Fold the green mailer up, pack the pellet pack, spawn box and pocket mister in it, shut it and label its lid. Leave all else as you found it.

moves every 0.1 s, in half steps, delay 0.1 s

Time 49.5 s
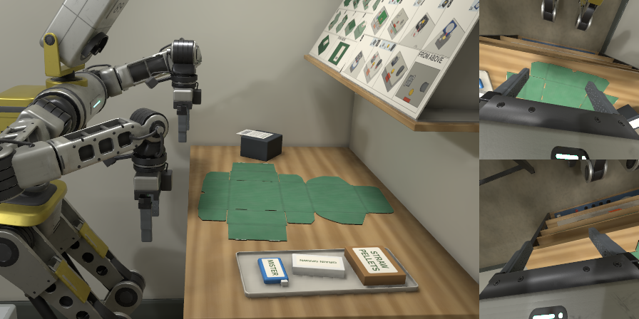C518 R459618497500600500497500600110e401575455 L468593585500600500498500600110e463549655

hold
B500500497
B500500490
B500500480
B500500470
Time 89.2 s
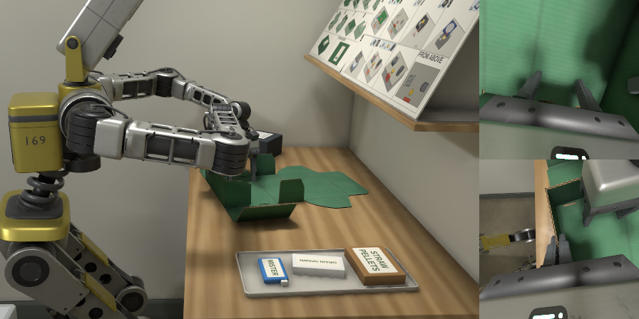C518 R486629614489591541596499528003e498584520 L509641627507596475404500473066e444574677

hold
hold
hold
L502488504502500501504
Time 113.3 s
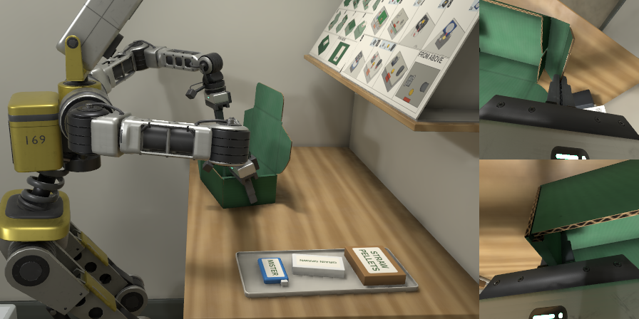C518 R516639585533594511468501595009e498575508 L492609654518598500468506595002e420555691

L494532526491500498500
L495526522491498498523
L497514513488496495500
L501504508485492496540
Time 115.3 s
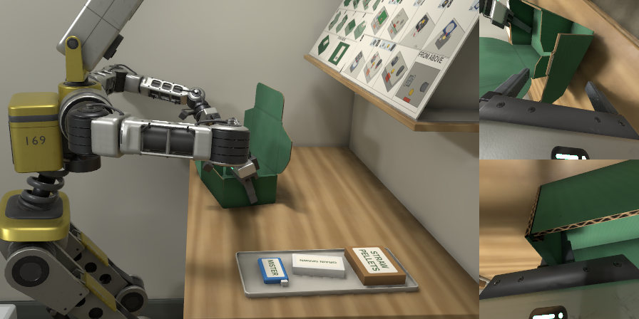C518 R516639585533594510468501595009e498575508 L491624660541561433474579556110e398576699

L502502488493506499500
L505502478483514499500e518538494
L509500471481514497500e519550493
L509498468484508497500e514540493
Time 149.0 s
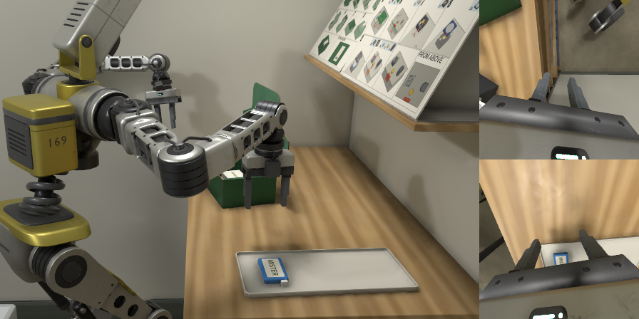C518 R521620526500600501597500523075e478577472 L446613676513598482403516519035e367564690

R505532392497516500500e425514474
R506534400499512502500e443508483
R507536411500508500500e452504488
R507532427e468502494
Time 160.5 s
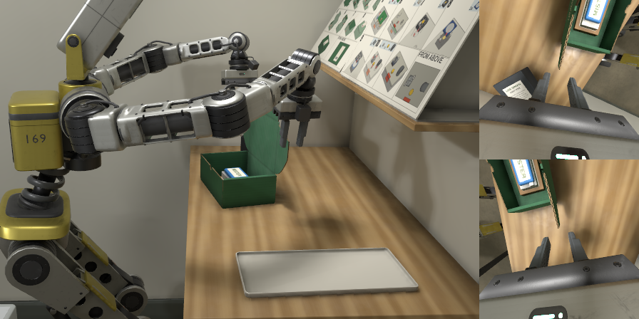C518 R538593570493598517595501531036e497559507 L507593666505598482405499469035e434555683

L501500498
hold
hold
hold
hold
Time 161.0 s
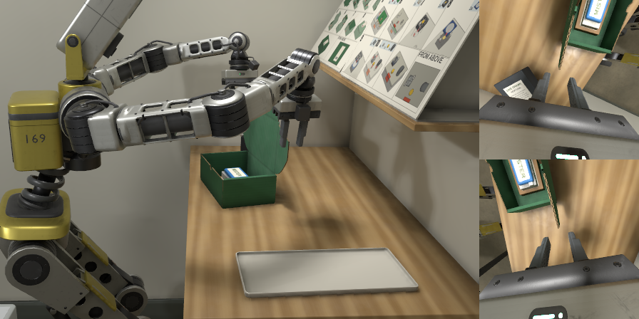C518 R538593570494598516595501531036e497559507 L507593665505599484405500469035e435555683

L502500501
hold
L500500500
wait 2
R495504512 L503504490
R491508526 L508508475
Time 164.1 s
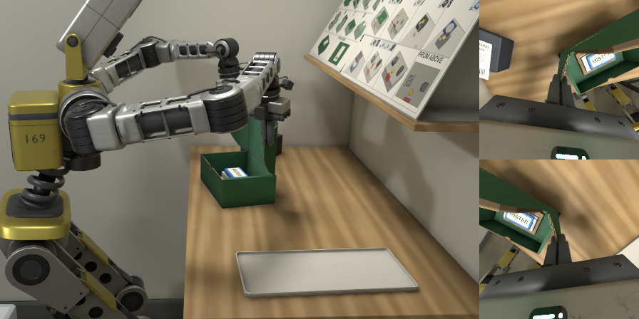C518 R524596582510598515583500445002e496556507 L503596648517598494465500406002e431551684

R486500517500552500500 L497502479500448500500
R486500517500552500500 L498502477500448500500
R486500517501550498500 L500502479498450499500e510482485
R487502515503546497500 L498504480500454494500
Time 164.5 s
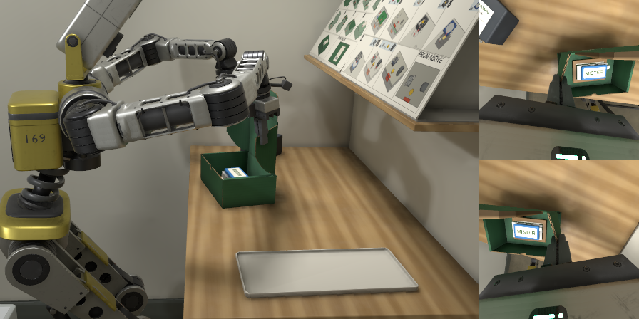C518 R521596585515598510555500416002e496553511 L502596643518598501505500400002e433548682

R481508510506536487500 L490510481502464486500
R475516502511526475500 L480516483506474474500
R468524494513514463500 L471526488510486464500
R468530488513504456500 L468532491513496456500
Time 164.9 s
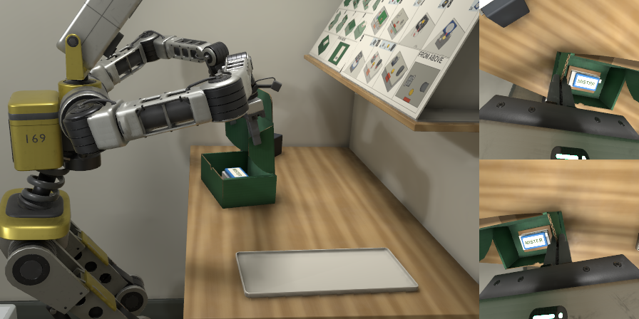C518 R517598587529595509530500405002e496551511 L500598639529595510532500405002e431546682

R469536487515502455500 L467538493515500455500
R471538488515502455500 L470540493515500455500
R474534491512502461500e505512510 L474536494511498462500
R481526494510502472500e505508512 L480528496507498470500
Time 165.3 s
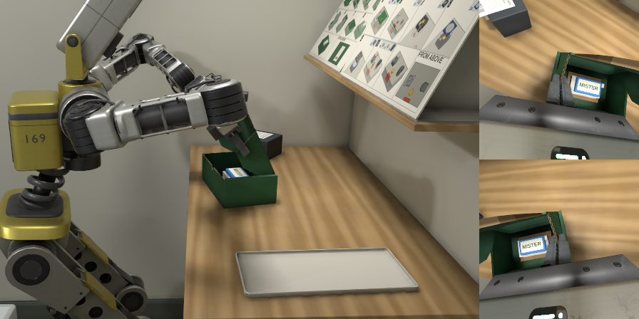C518 R510605585561577519529501404002e495553506 L494605636560577520532500405002e425549687

R490514497507500485500 L488516498503498484500
R497506497
hold
L499502502500500500500
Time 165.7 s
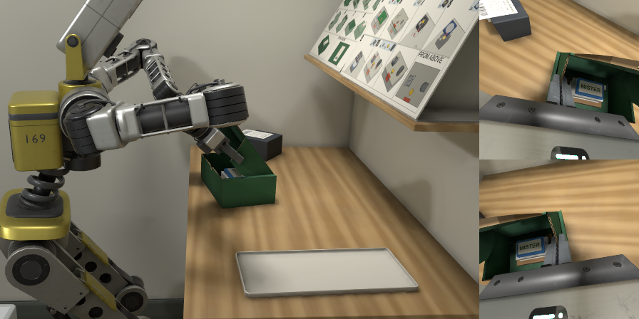C518 R507609584571567523529502404002e496554508 L491609635571567523533498405002e427552687

hold
hold
R501500498499500502510
R501500498499500502522
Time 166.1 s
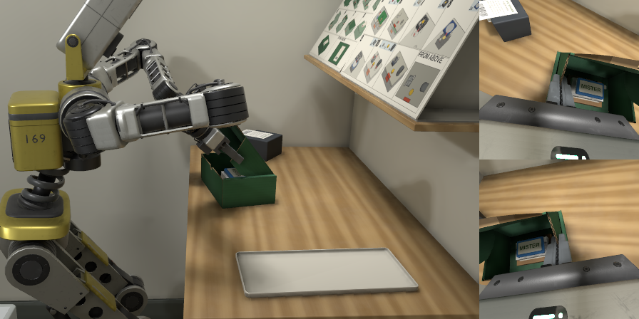C518 R507609584571566523530501404002e496555508 L491609636571567523532499405002e426552687

R501500498499498502500
R498498499
R488488495
R477478491500498503500
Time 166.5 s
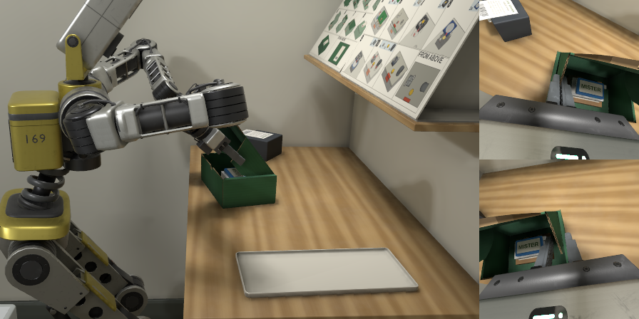C518 R507609584570567523531501405024e496554507 L491609636571566524532499405002e426552687

R476476485503498515500
R480478480506496526500
R488486474510492540500
R496492471513490553500
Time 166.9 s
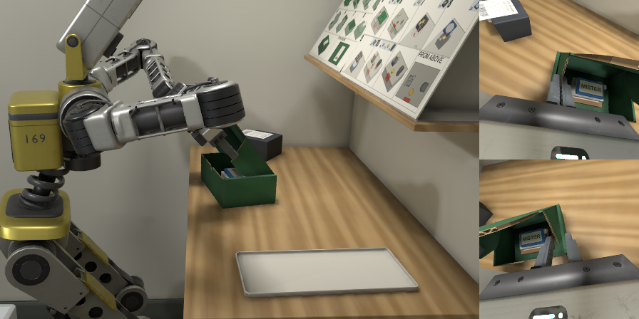C518 R502604580559576527533508406024e494552500 L491609636571566524532499405002e426552687

R500496469513490558500
R500496472515490560503
R502494476518492560500
R502492479520494557500
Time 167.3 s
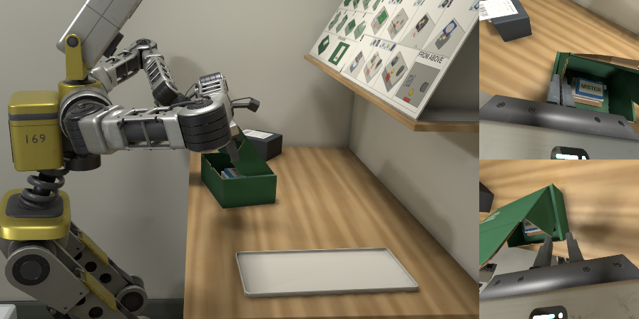C518 R502603573519590539530533410027e487558481 L491609636571566524532499405002e426552687

R502488488524496555500
R503482497527500555500
R503478503531504553500
R504476508533506551503e495526490
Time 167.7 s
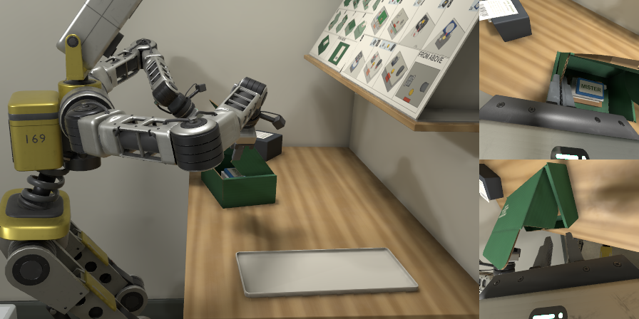C518 R502599571482580557511559420027e484566475 L491609636571566524532499405002e426552687

R505476510533506551500e498526496
R505476510534506553500e498532496
R504476508534508553500
R504476508533508551500
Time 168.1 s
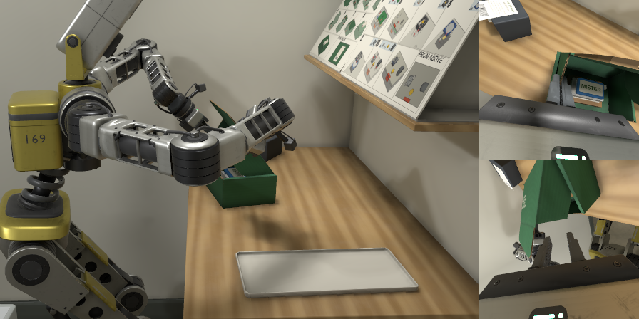C518 R503594573459551575480576438030e484572474 L491609636571566524532499405002e426552687

R504476508534506550500
R502476510535506551503
R505476510534506553500
R504476508531506550504
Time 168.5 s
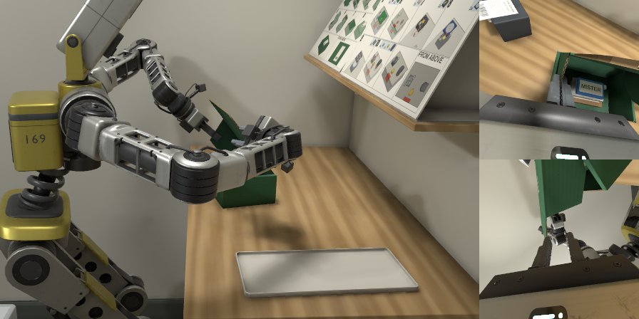C518 R504589575450511586447575460033e483581474 L491609636571566524532499405002e426552687

R504480508528506542500
R502484507523504532500
R502492504513502519500
R500496500
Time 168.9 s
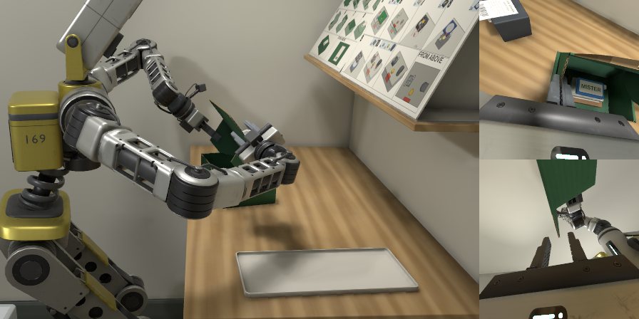C518 R505585577455481587426562475034e482589475 L491609636571566524533499405002e426552687

hold
R500500500500500500500
R499500502
R495498512499500502500
R489496522
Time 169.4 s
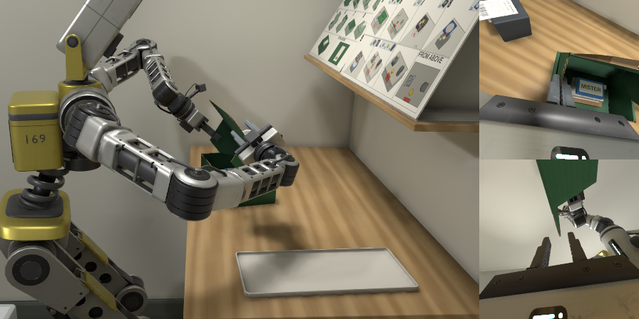C518 R505584577455480587425562476034e482589475 L491609636571566524533499405002e426552687

R485494530500500503500
R483492533500500503500
R485492530499500502500
R489494525499500502490
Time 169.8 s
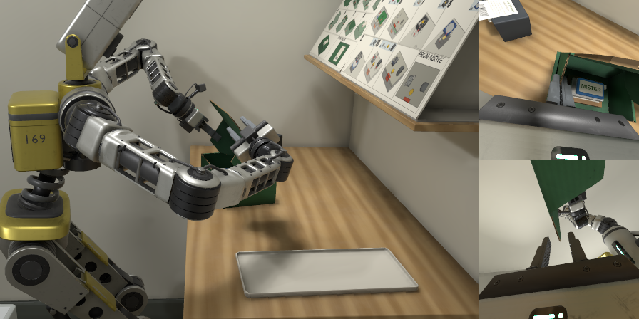C518 R502583583455479587424560476034e483590477 L491609636571566524533499405002e426552687

R494498516
hold
R500500500
R500500500500500500486
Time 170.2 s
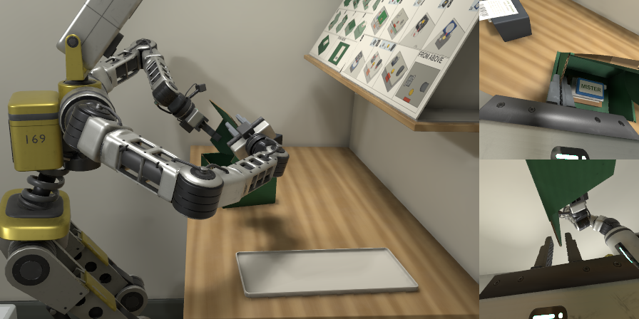C518 R500582586455479587424559475024e484590478 L491609636571566524533499405002e426552687

hold
R500500500500500500490
hold
L500500500499500502510
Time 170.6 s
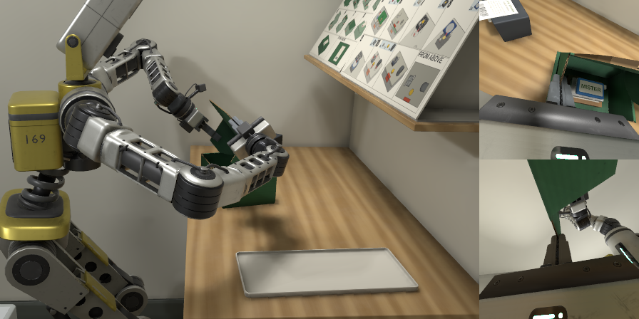C518 R500582586456479587424560475002e484590478 L491609636571566524532499405002e426552687

hold
L502500501499502502517
L502500501502502501500e497492500
L499498502502502501500
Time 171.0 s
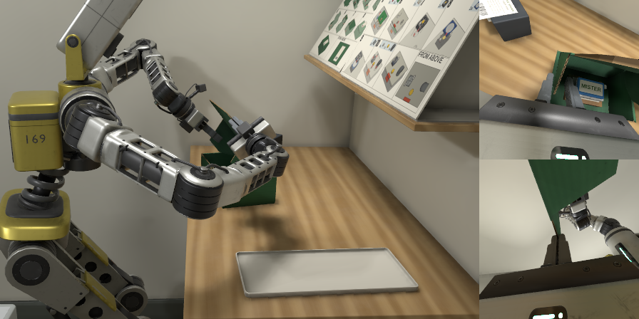C518 R500582586456479587424560476002e484590478 L491609636571567523532499405024e426552688

L487488497502502501500
L477480496500504503500
L472482502500514506500
L473492514501526511503
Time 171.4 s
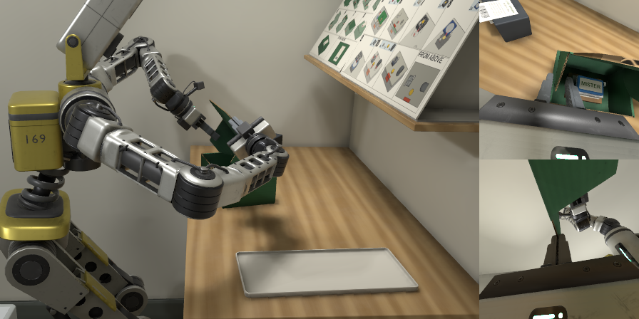C518 R500582586456479587424560476002e484590478 L488606635570568522530500405024e424550688

L478506526500540518500
L484518534499552523504
L490522539499556526500
L496522536501558524512e443520512
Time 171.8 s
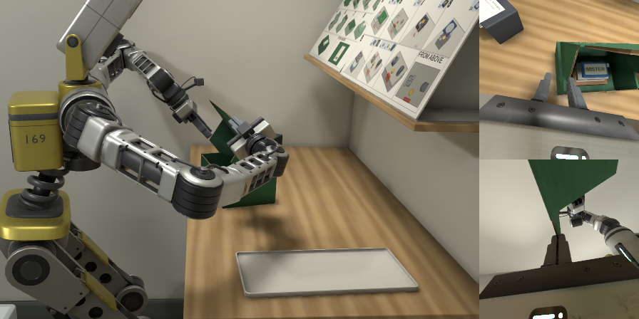C518 R500582586456479587424560476002e484590478 L483607641564576502501502400031e405555696

L505520525502560523500e478506505
L513516516503560521515e511496499
L522514505504560519500
L527514499504560517516
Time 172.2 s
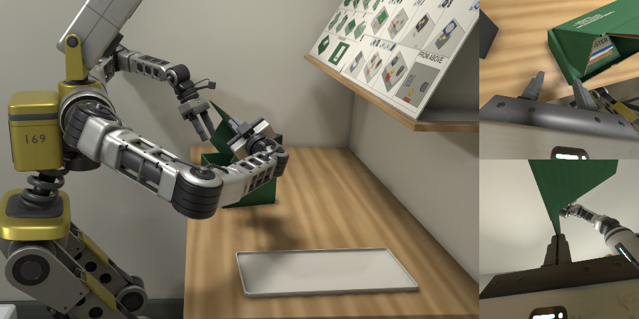C518 R500582586456479587424560475002e484590478 L484612647545586478458499409058e399557697

L529514496504562517500
L529514493506562515511
L527516486509558508500
L524518481510554501505
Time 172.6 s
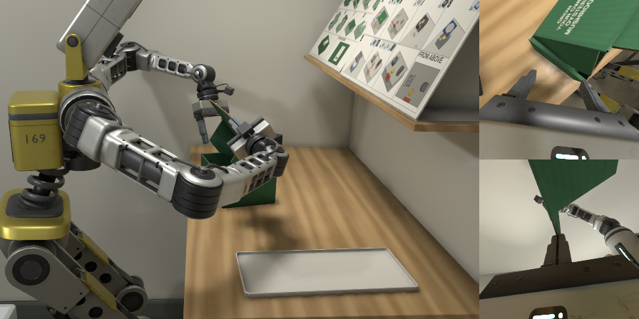C518 R500582586456479587424560475002e484590478 L490615646520592466422494437085e414556694

L520524480510544495500
L513530482508532494500
L506530490505518494500
L503526497e504502498
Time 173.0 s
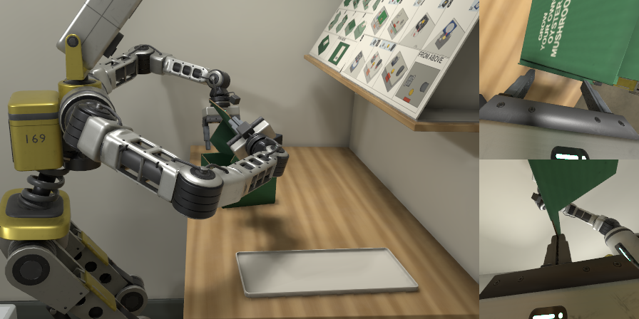C518 R500582586456479587424560475002e484590478 L495620642510594467406498467090e424558690

L500518500
hold
hold
R494510498506500484500
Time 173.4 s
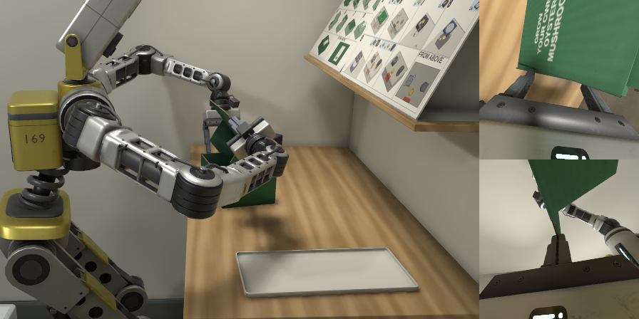C518 R500582586456479587424560476002e484590478 L495621641511594467405500469090e425558690

R485518496510500467500
R481526494514500452500
R480532493518500442500
R480536493519500437500e497504497
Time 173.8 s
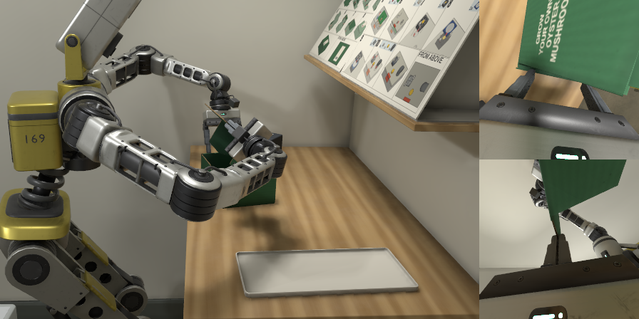C518 R497585585452483586439577481002e484592478 L495621641511594467405500469090e425558690

R484538494520500436500
R488540495520500436500
R490540497519500435500
R494540498519500435500
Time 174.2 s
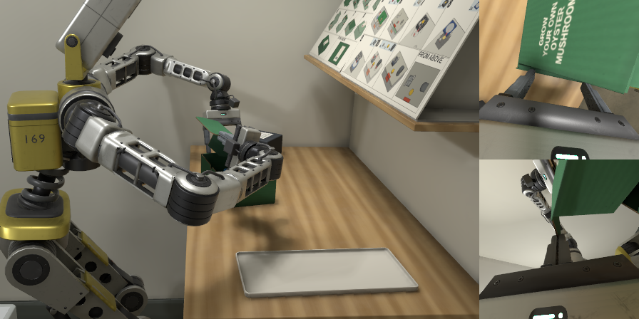C518 R492592584446494584480598494002e482593477 L495621641511594466405500469090e425558690

R500536500520500436500
R504536501520500436500
R507534501520500436500
R510532503519502437500
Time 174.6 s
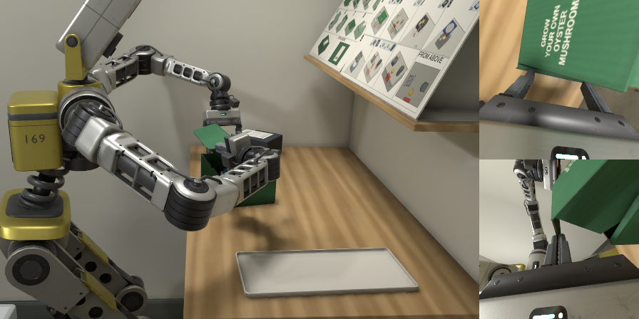C518 R491600583446507584528595510002e481596477 L495621641511594466405500469090e425558690

R513530503519502437500
R515528504519502437500e494504495
R515526504519502440500e494500492
R515522504517500449500
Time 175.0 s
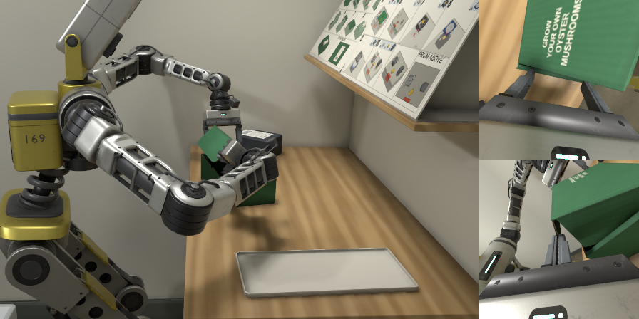C518 R493607584453519586569569523002e480597476 L495621641511594466405500469090e425558690

R513516503512500461500
R507510501508502478500
R504506501502502491510
R502500501500500500505
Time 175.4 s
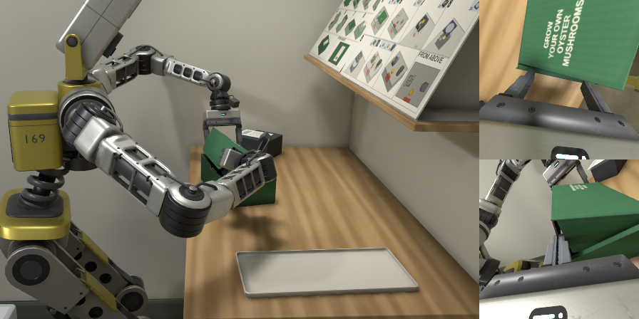C518 R495610584459523588585544528002e479598475 L495621641511594466405500469090e425558690

R500496500499500504500
R498494499498502509500
R496494499497502510511
R496494499498500509500
